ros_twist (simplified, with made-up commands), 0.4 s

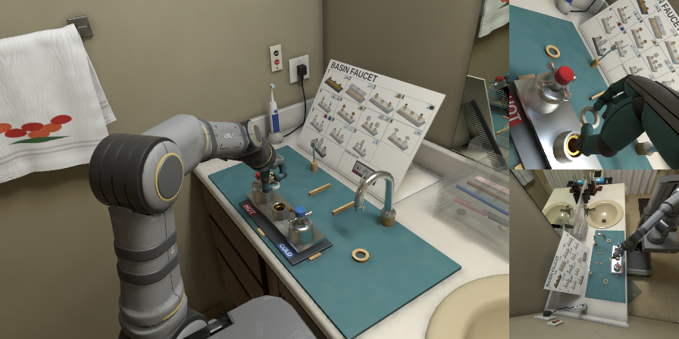R 339 -353 108, 0 0 -100, 41 -91 0, 13, tips 14 21 91, 14 56 92, 5 36 59. Base. Camera -302 -14 630, 77 -35 -54, -47 -87 -11

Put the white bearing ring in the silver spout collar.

twist: {linear: {x: -0.026, y: 0.005, z: -0.055}, angular: {x: -0.01, y: -0.02, z: 0.12}}
gripper: {position: 0.012}
thumb: {thumb_x: 0.000, thumb_y: 0.000, thumb_z: 0.000}
index: {index_x: 0.000, index_y: 0.000, index_z: 0.000}
middle: {middle_x: 0.000, middle_y: 0.000, middle_z: 0.000}
cmd_vel: {linear: {x: 0.000, y: 0.000}, angular: {z: 0.000}}
